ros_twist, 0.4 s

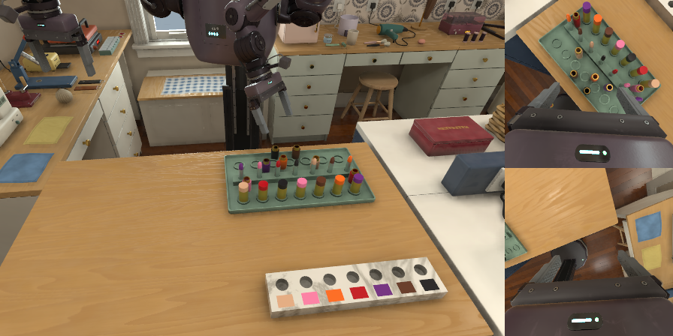R 445 -323 1184, 0 0 -100, 0 -100 0, 110. L 326 184 1026, 22 42 -88, 88 -47 0, 110. Base. Camera 1072 242 1500, -74 -13 -66, -18 98 1

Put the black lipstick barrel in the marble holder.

right_twist: {linear: {x: 0.000, y: -0.001, z: 0.000}, angular: {x: 0.00, y: 0.00, z: 0.00}}
right_gripper: {position: 0.110}
left_twist: {linear: {x: 0.000, y: 0.001, z: -0.070}, angular: {x: 0.01, y: 0.00, z: 0.16}}
left_gripper: {position: 0.049}
cmd_vel: {linear: {x: 0.000, y: 0.000}, angular: {z: 0.000}}
